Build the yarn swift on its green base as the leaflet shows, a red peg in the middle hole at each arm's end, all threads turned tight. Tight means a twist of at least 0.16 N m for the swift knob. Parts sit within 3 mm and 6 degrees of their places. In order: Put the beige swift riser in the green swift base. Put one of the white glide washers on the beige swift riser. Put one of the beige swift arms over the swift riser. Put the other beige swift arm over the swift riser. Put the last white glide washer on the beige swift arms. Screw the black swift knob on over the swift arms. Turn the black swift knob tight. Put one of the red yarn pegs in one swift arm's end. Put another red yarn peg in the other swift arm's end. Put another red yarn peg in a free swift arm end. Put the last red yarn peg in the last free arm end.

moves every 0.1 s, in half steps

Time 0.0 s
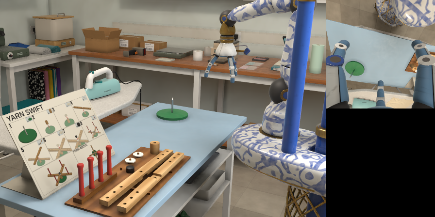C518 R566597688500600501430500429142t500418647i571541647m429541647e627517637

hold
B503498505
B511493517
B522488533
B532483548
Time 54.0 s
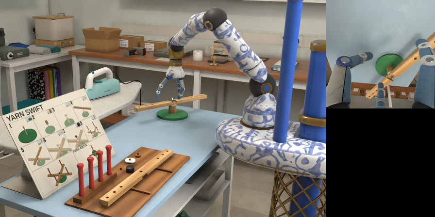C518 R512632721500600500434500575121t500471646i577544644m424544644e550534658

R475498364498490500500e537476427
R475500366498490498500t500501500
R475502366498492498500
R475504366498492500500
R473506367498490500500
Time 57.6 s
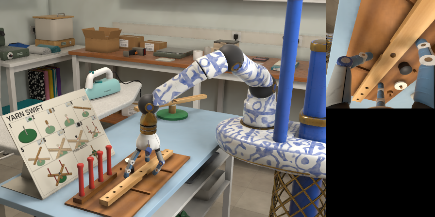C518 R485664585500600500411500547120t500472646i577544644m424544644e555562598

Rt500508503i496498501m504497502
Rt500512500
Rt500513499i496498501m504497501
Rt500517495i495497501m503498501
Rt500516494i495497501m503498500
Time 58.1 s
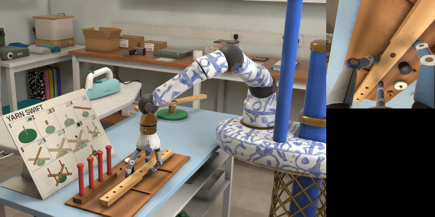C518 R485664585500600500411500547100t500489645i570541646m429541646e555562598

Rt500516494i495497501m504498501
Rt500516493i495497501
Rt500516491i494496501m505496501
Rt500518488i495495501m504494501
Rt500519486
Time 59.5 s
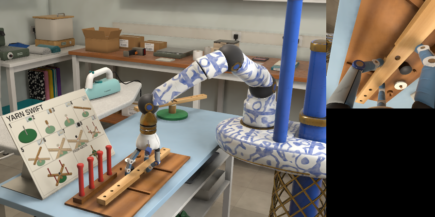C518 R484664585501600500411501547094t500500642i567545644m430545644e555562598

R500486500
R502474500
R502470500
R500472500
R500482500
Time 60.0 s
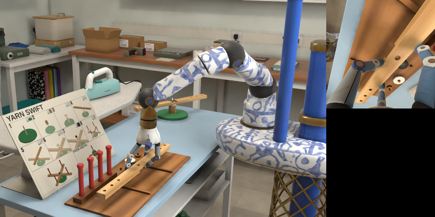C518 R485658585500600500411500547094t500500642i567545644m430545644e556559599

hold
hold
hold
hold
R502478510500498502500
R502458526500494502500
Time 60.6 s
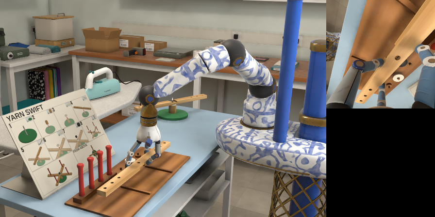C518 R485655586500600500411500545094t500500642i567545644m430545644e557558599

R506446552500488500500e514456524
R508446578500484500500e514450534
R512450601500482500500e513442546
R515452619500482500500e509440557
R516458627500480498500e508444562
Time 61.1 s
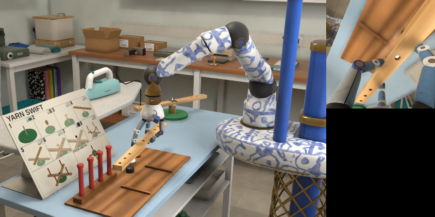C518 R488643610499600499405499531094t500500642i567545644m430545644e561544610

R517462631502480498500
R517466631502480500500
R517470631502480500500
R515472631502478498500
R515474633502478498500e497474559
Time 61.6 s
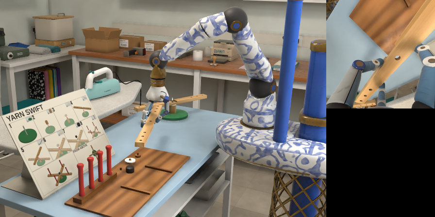C518 R492635644499600499401500512094t500500642i567545644m430545644e562532628

R517476633502480500500e497480555
R517478633502480500500e495484556
R517478633500480500500e491490556
R517480633500480500500
R517480633502480500500
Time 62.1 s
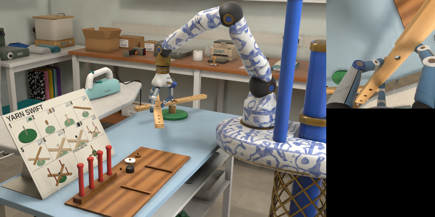C518 R497629679499600499400499493094t500500642i567545644m430545644e560528642

R515482633502480500500
R515486631502480500500
R515486631502478500500e470514553
R517486631500478500500e468518556
R517488633500480500500
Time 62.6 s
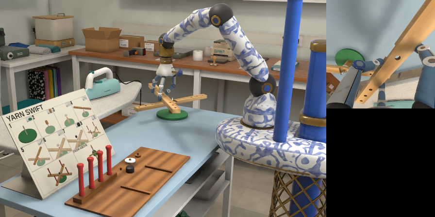C518 R502626713500600498403499474094t500500642i567545644m430545644e554531658

R517492633502480500500
R515494631502480500500
R515496631502480500500
R517500633500480502500e475544585
R516506629500480502500
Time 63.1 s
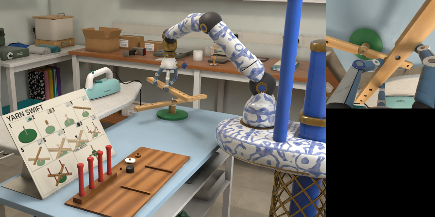C518 R506625748500600498410499457094t500500642i567545644m430545644e547540679

R513514623502480502500
R511522606502482500500
R509530584502486500500
R506534552502490502500
R502532526502492502500
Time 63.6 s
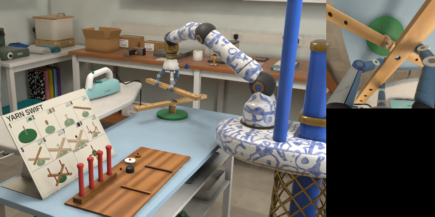C518 R509632770500600499417499445094t500500642i567545644m430545644e545553699

R499518508
hold
hold
hold
hold
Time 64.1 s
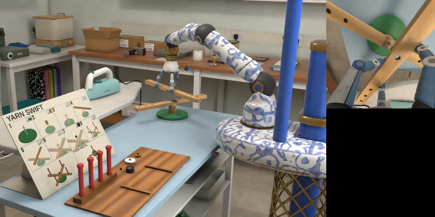C518 R509634771500600499417500444094t500500642i567545644m430545644e544554700

R507514505498500500500
R514528510498498502500
R513538508
R509536503
R504530501e490516504
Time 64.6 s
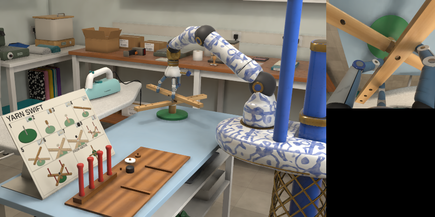C518 R511642773499600499418498443094t500500642i567545644m430545644e545556702

R502522502
R500518500
R500514498
R500508500
hold
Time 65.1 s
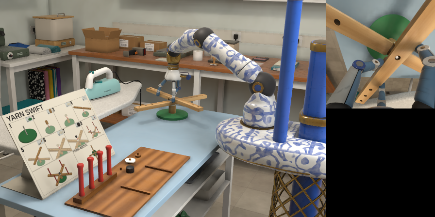C518 R512646773499600499418498443094t500500642i567545644m430545644e543559702

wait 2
R500500500
R500504500
R500506500
R500506500
R500506500
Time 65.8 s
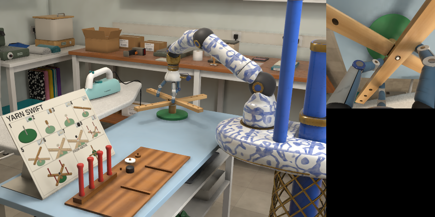C518 R511647773499600499418498443094t500500642i567545644m430545644e543559702

R502506498
R501506496
hold
R502504498
R502504498
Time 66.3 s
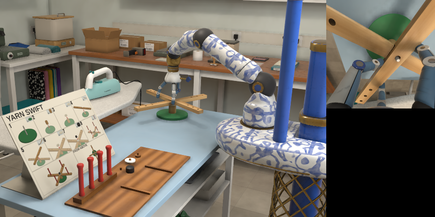C518 R511649773499600499418498443094t500500641i567545644m430545644e543560702

hold
R500504498
R500508500
R500508500
R500506500
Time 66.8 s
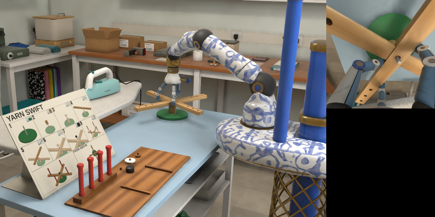C518 R511651773499600499418498443093t500500642i567545644m430545644e543560703

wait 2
R502500500
hold
Rt500497501i507504498m494503497
Rt500492499i514507493m487507492
Ri515507492m486507492
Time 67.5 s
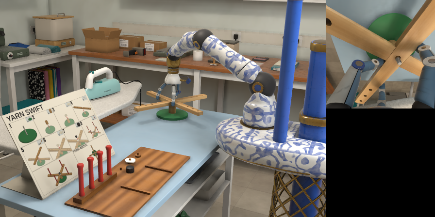C518 R512651773499600499418498443102t500497642i572548643m426548642e542561703

Rt500492498i514507491m487507491
Rt500487502i505500499m497499500
Rt500483505i499496503m502496504
Rt500481506i496494505m503495505
Ri497495504m504496504
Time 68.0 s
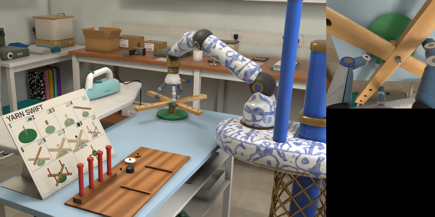C518 R512651773499600499418498443127t500477645i582549639m418549639e542561703

Rt500494501
Rt500500499m502498502
Rt500502499i499498502
Rt500502499i498497503
Ri497496503
R500496500t500478502i488493505m512492505
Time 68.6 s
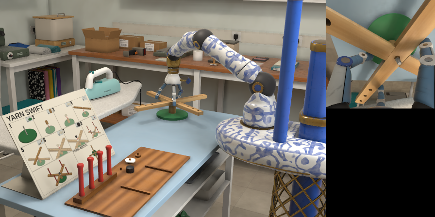C518 R511651772499600499418498443125t500473645i580546643m420547641e542561703

R500478500t500470502i483490505m516490506
R500458500t500477501i483490503m518489504
R498440490500502500500t500490499i499498501m506496502
R494434473500506500500t500497499m498500500
R482442436500510500500t500498500m494503500
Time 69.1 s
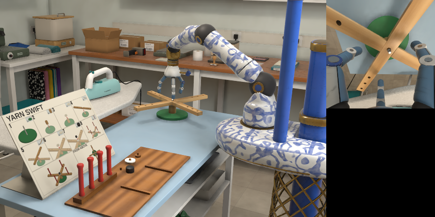C518 R510639768499600499416498446126t500445646i570540646m433539646e544555699

R475454405500514500500e496446422
R470468387500516500500t500501500e496448410
R469480379500516498500
R468488375498516498500t500501500
R468492375498516500500t500499500
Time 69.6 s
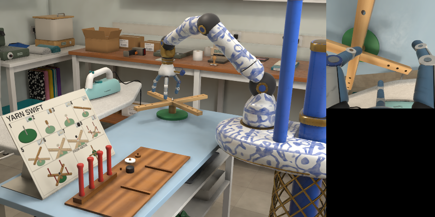C518 R502632738499600499409498458128t500446646i571541646m431540646e545541677

R466496376498516500500t500498500
R466500374500516498500e506480422
R466502376500516498500e506486424
R468504375498516500500t500491501i495497502m504497502e509488432
R469506377498516500500t500495501i490494504m510494503
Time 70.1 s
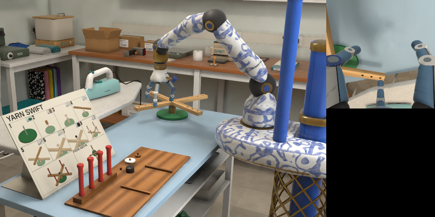C518 R493633706499600500404499472129t500440647i569540647m432539647e548535657

R468508377498516500500t500494500i495497500m504498500
R467508378500516500500t500504499i494496499m506497499
R468510377500516500500t500503499i495497498m506497498
R467512378498516500500i492496499m508495499e501512439
R467514378498516500500t500502500i491495499m509495499
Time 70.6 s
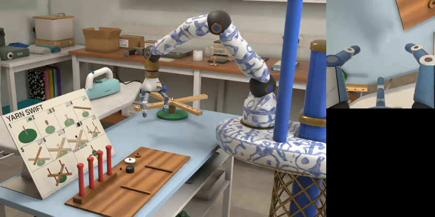C518 R484636674499600500401499487111t500441646i557533647m444532647e549536642

R467516378498516500500t500503500i490495500m510494500
R468516377498516500500t500504500i490494500m510494500
R468518377498516500500t500504500i489494500m511494500
R467522378500516500500t500505500i490494500m510494500e493536440
R467526380500516500500t500506500i490494500m510494500e490544439
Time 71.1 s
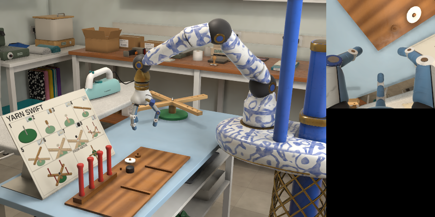C518 R475641642500600501400500502084t500447646i543525647m459524647e548543626

R469530381498516502500t500507500i490494500m510494500e489546443
R470534385498516502500t500507500i490494500m509495500
R471538393498514502500t500510500i496497500m504498500
R476544413498512500500t500511500i496497500m503498500
R483546434498510500500t500504500i495497499m506497499
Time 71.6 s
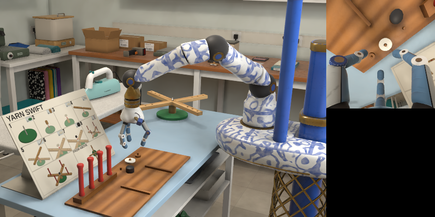C518 R468651615501600500401501516061t500461646i533519647m467519647e544556614

R489542459498508502500t500501500i498499500m502499500
R495534481t500501500
R497520494498502502500t500506499i495497499m504497499
Rt500502500i500501500m499500500
R500500500500500500500t500502500i497499500m502499500
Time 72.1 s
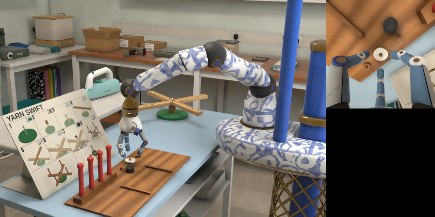C518 R467657610500600500402500519053t500464646i529517646m471516646e542562611

R500498500i503502501m497502501
hold
R500502502i502501500
R498516500
R496534501
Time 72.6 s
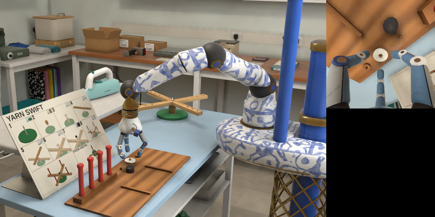C518 R466659610500600500402500519056t500464646i531518647m469518647e541563611

R496538501
R498532502e495520493
R500518500
hold
hold
hold
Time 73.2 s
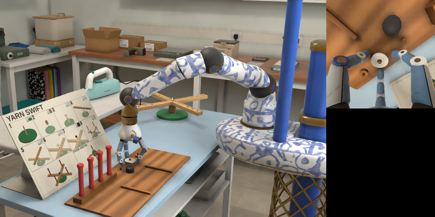C518 R466665610500600500402500519056t500464646i531518647m469518647e540567610

R502502502t500504500i496497500m505497500
R503502504
Rt500504500i496497500
R500500502t500504500i496498500m505497500
Rt500504500i496498500m505497500
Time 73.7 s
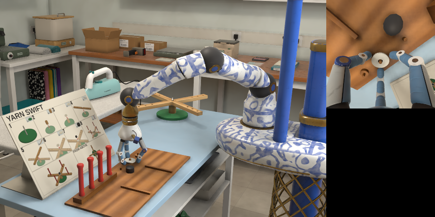C518 R466665611500600500402500519045t500469646i527515647m474515647e540566610

Rt500504500i496498500m505497500
Rt500504500i496498500m505497500
Rt500504500i496498500m505497500
R500498500t500501500i498499499m503498499
R500492500t500505498i493496497m508495496
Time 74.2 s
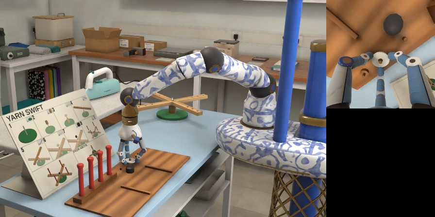C518 R466665611500600500402500519037t500472647i523514647m478512648e540566610

R500486502t500509496i488493494m513493493
R500482502t500511496i486492494m514492493
R500480502
R500476502
R503470506
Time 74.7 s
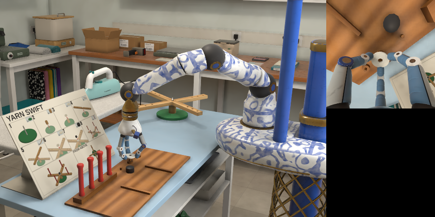C518 R466660611500600500402500519035t500473646i522513646m480512646e541564611

R508460523i488492495
R511452543
R519446570
R525444591
R529448609e518446540
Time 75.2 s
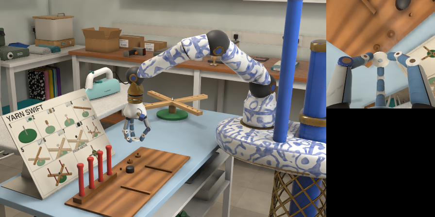C518 R471647628499600500402499519035t500473646i522513646m480512646e545552617

R533454616e515452542
R533458620e514456548
R534460624500502498500e510460551
R534464626
R534468624
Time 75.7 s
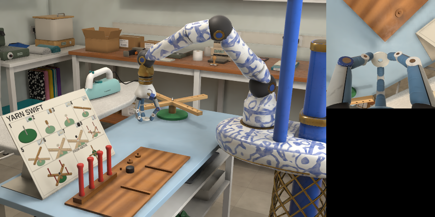C518 R480637659499600499402499519035t500473646i522513646m480512646e549540630

R534472624502500498500
R534472624
R534474624t500511496m512492495e498488549
R534474624e496494549
R534478624e492498552
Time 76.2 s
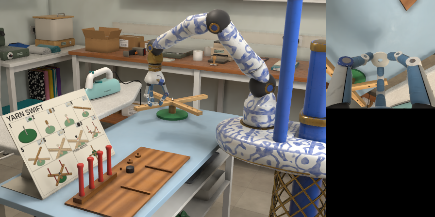C518 R489630692499600499402500519035t500473646i522513646m480511646e549535645

R534480624
R534480626
R536482626
R536486624e482514564
R534488624e480522566
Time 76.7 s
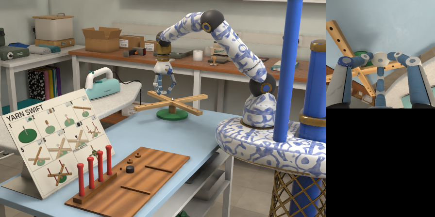C518 R499625724500600499402500519035t500473646i522513646m480511647e546537661

R532490627502500500500e481526572
R534494626e484530579
R533502622e487536583
R532510614e491540582
R528520599502500500500e493540574
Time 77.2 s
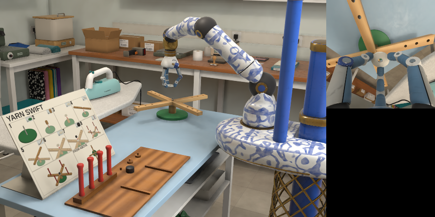C518 R508625756500600499402500519035t500473646i522513646m480511647e542546682

R523530579i488491495m512492494e493538560
R512534549
R506532523
R503520508
hold
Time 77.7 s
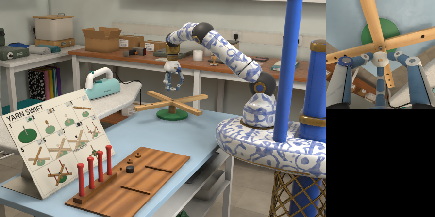C518 R511633766500600500402500519035t500473646i523512646m480511646e541552692

hold
hold
hold
R501516496
R503534491500500498500
R503544491
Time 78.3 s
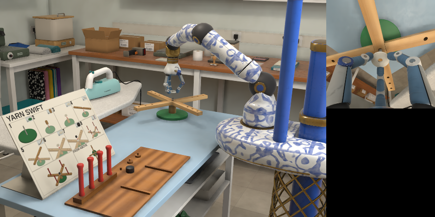C518 R511637764501600500402501519035t500473646i523512646m480511646e540553691

R501540496
R502532498
R502522500498500500500
R500518500
R500518500500500500500
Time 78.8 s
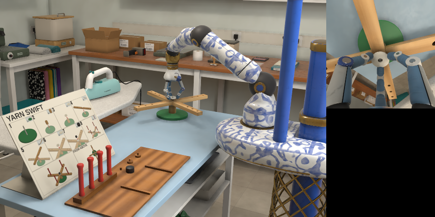C518 R511644764501600499402501519035t500473646i523512646m480511646e539556693

hold
hold
hold
R500504500
R500506500
hold
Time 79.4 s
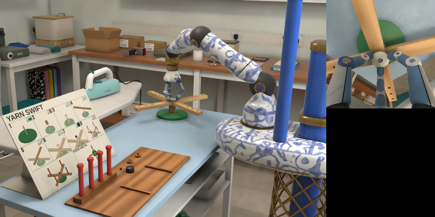C518 R511646764501600499402501519035t500473646i523512646m480511646e539556693

Rm511492495
hold
hold
hold
R500502502
hold
R502504500
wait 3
Rt500506498i494496498m505496498
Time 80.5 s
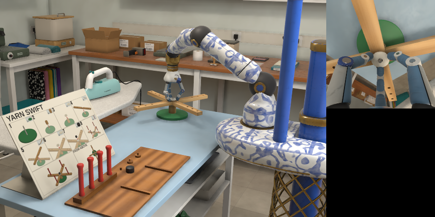C518 R511646764500600499402500519035t500473646i523512646m480511646e539556693

Rt500501500i499500500m501500500
Rt500499500i501500500m499500500
Rt500499500i502501500m498501500
Rt500498500i502501500m498501500
Rt500497499i503502500m497501500
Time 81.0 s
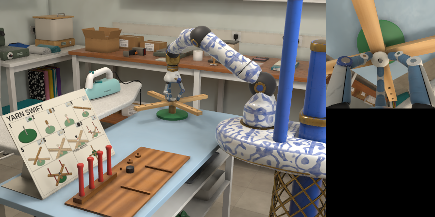C518 R511646764500600499402501519038t500471647i524513646m479512646e539556693

Rt500494500i506503501m492505501
Rt500494500i506504501m490506501
R500502500t500497500i507504501m490506501
Rt500501500i506504501m491505500
Ri506504501m494504500
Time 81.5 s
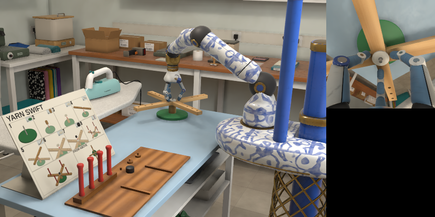C518 R511646764500600499402501519052t500466646i529516646m469517646e539556693

hold
Rm498502501
Rm499501501
Ri502502501m500500501
R498492498500498500500i502502502m501499501
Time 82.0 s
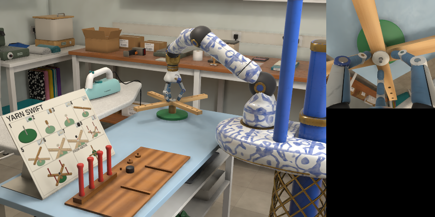C518 R511646764500600499402501519055t500467646i531518646m468519647e539556693

R497472496500496500500
R495454479500490500500i499499500m503498500
R488448449500482500500i497498499e507462454
R481454418500476500500e508452434
R475464395500472498500e512448423
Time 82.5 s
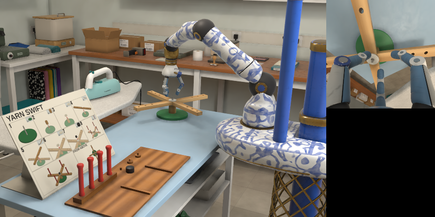C518 R508635752500600500400500505052t500467646i530517647m470517647e541548684

R473474381498468498500i499499500m501499500e518450420
R470484375498466498500i499499500
R470490373500466500500
R470494373500466500500
R470496373498466498500
